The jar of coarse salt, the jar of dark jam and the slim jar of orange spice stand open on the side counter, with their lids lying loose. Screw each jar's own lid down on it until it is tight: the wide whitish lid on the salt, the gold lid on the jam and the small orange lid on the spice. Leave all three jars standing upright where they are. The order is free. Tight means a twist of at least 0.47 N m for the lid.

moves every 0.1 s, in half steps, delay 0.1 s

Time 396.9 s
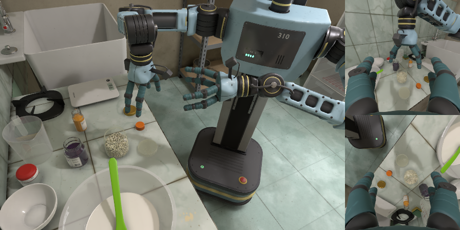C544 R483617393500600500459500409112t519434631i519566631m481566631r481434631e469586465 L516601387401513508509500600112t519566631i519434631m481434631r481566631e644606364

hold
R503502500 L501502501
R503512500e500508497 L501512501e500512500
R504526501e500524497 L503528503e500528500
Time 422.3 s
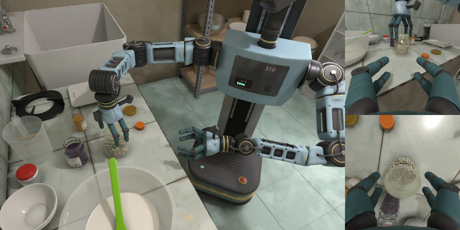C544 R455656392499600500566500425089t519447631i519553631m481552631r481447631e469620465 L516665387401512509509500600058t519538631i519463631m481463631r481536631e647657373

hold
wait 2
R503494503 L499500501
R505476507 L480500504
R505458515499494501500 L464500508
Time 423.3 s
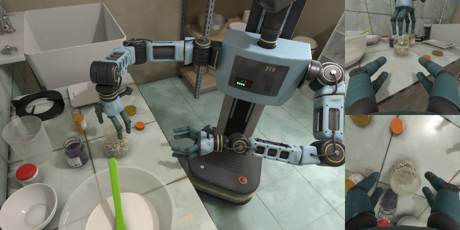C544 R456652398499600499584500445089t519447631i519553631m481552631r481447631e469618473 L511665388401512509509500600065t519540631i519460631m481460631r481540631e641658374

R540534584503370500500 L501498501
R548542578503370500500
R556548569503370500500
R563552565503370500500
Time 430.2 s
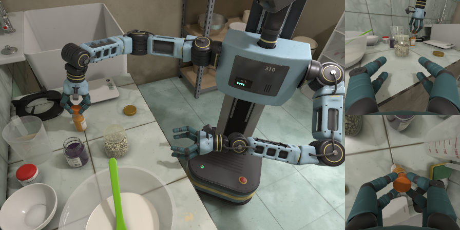C544 R414654418478597490407476474015t519483629i519515629m481513629r481485629e470618484 L511665388401512509509500600065t519540631i519459631m481460631r481540631e641658374

R496504499501500496500
R497506500506500487500
R497506500510500477500
R497506497514500470500
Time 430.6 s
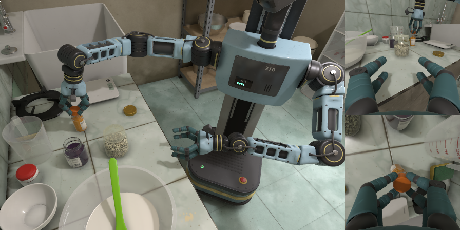C544 R413655418484599493405483473015t519483629i519515629m481513629r481485629e469619479 L511665388401512509509500600065t519540631i519459631m481460631r481540631e641658374

R497504497515500468500t499514495i501473484m501475485r501527484
R501502499511500475500
hold
hold
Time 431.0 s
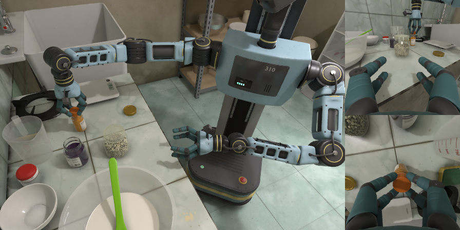C544 R412656417500600499404499473016t519483629i519515629m481513628r481485629e469619467 L511665388401512509509500600065t519540631i519459631m481460631r481540631e641658374

hold
hold
hold
hold
hold
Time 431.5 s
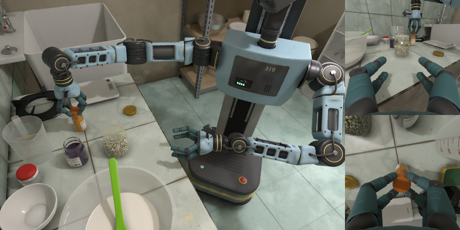C544 R412656418500600500404500473016t519482629i519514628m481513628r481485629e469619467 L511665388401512509509500600065t519540631i519459631m481460631r481540631e641658374

R503498500i501474485m501476486r501528483
hold
hold
R504502501
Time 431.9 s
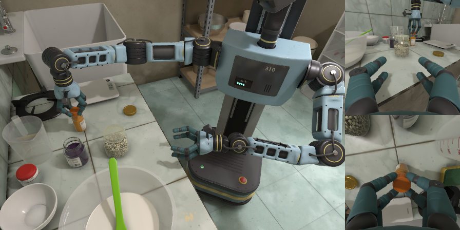C544 R412656417500600500404500473016t519482629i519515629m481513628r481485629e469619467 L511665388401512509509500600065t519540631i519459631m481460631r481540631e641658374

R504508501
R504512501
R501512501
R501512501500524500500
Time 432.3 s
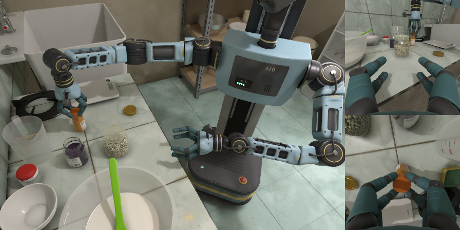C544 R413657417500600500404500473015t519483629i519514628m481513628r481485629e469619467 L511665388401511509509500600065t519540631i519460631m481460631r481540631e641658374

R501512501500568500500
R501510501500610500500
R500508500500634500500
R500508500500642500500
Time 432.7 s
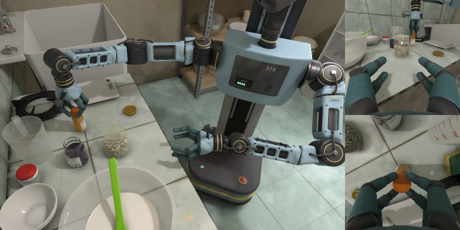C544 R413657417500600499402500521015t519483629i519514628m481513628r481485628e469620467 L511665388401511509509500600065t519540631i519459631m481460631r481540631e641658374

R500508500500644500500
R501508501500646500500
R501508501500646500500
R500508500500648500500
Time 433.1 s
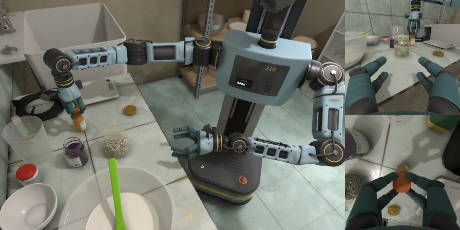C544 R413657418500600499449500586015t519483629i519514628m481513628r481485628e469620467 L511665388401511509509500600065t519540631i519459631m481460631r481540631e641658374

R500508500500648500500
R500508500500622500500i501474485m501476487r501528484
R500508500500578500500
hold
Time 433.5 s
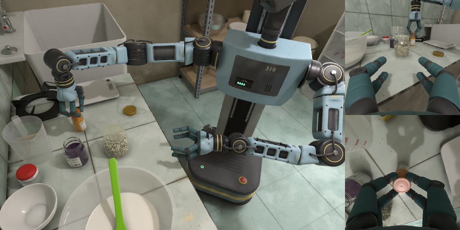C544 R413657417499600499517501599015t519483629i519514628m481513628r481485628e469621467 L511665388401511509509500600065t519540631i519459631m481460631r481540631e641658374

hold
hold
hold
R504484501
R513460501501498499500
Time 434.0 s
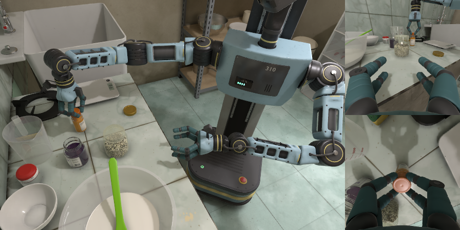C544 R413657417499600499522501597015t519483629i519514628m481513628r481485628e469621467 L511665388401511509509500600065t519540631i519460631m481460631r481540631e641658374

R547444499500484500500i501474485m501476487r501528484
R586440497500466500500i501474485m501476487r501528484
R619452497500454500500i501474485m501476487r501528484 L506498503500500500500
R637466497500448500500i501474485m501476487r501528484
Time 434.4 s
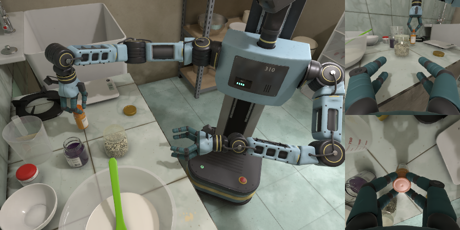C544 R421650417499600499511501599015t519483629i519514628m481513628r481485628e469620474 L511665388401511509509500600065t519540631i519459631m481460631r481540631e641658374

R644476495501444499500i501474485m501476487r501528484 L503500500
R647480492501444499500i501474485m501476487r501528484
R646484484501442499500i501474485m501476487r501528484
R644490471500442497500i501474485m501476487r501528484
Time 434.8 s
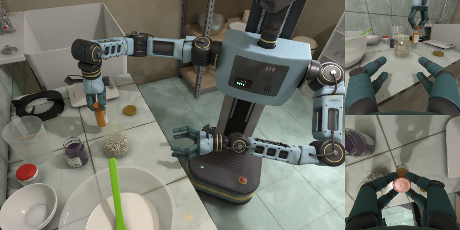C544 R444646415498600499480500598015t519483629i519514628m481513628r481485628e470618483 L511665388401512509509500600065t519540631i519459631m481460631r481540631e641658374

R639496459501442496500i501474485m501476487r501528484
R635504446501442496500i501474485m501476487r501528484 L499498501
R628510435501442499500i501474485m501476487r501528484 L483498501
R625514427500442497500i501474485m501476487r501528484 L466500502
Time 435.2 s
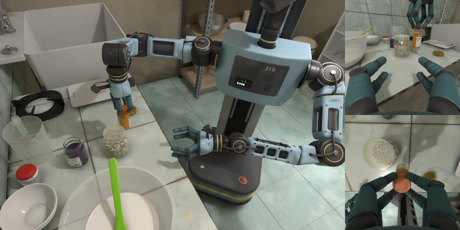C544 R466646408499600500450500586015t519483629i519514628m481513628r481485628e469620477 L510665388401512509509500600065t519540631i519459631m481460631r481540631e641658374

R622516421500444497500i501474485m501476487r501528484e501520409 L451500504
R619516422500446497500i501474485m501476487r501528484e505500408 L441500506
R604514429499452499500i501474485m502476487r501528484e507486420 L439498507
R586510443500460500500i501474485m502476487r501528484e509484433 L444498506
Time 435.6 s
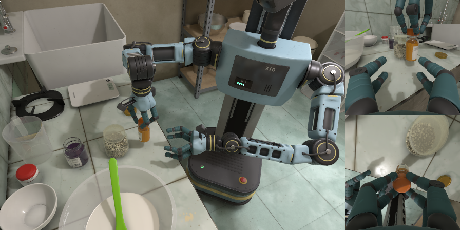C544 R485649395500600500425500566015t519483629i519514628m481513628r481485628e469622462 L502665388401512509509500600065t519540631i519459631m481460631r481540631e631657375

R558506463499474499500i501474485m502476487r501528484e508488456 L463498505
Ri502474485m502476487r501528484e504492477 L480496504
Ri502474485m502476487r502528484
Ri502474485m502476487r502528484
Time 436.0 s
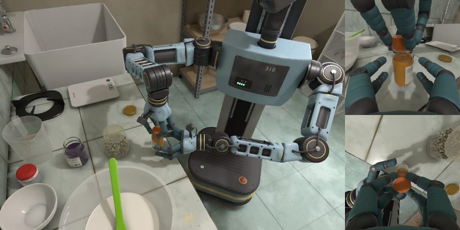C544 R494650389500600500416500555015t519483629i519514628m481513628r481485628e470620457 L496665389401512509509500600065t519540631i519459631m481460631r481540631e626656377

Ri502474485m502476487r502528484
Ri502474485m502476487r502528484
Ri502474485m502476487r502528484 Lt500495500i500504500m500505500r500495500
Ri502474485m502476487r502528484
Ri502474485m502476487r502528484 Lt500495500i500504500r500495500
